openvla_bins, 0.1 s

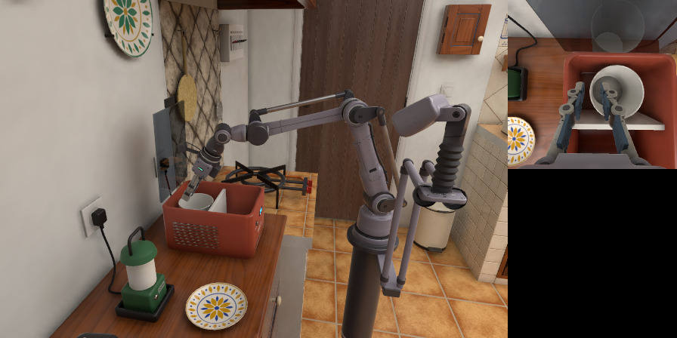R -207 76 1065, -49 76 43, 21 -38 90, 26. Camera 674, 0 -92 -39

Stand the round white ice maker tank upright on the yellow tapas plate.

128 136 131 128 128 128 63
